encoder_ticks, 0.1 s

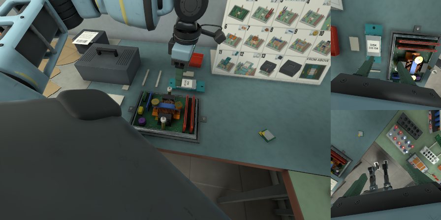R joints 151 42 -71 109 -55 116 -101, 387 -192 316, 0 0 -100, 0 -100 0, 110. L joints 138 52 -98 108 99 -91 -10, 501 262 94, 0 1 -100, -91 -42 0, 65. Torso joints 308. Base. Head 43 54. Camera 198 50 399, 43 40 -81, 69 -73 0
3771,2521,1235,3286,1424,3364,900,110,3615,2639,934,3275,3175,1011,1940,65,308,0,0,2048,2540,2661

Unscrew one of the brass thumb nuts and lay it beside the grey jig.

3771,2522,1236,3286,1424,3364,900,110,3618,2639,958,3369,3192,1006,1934,59,308,0,0,2048,2540,2661
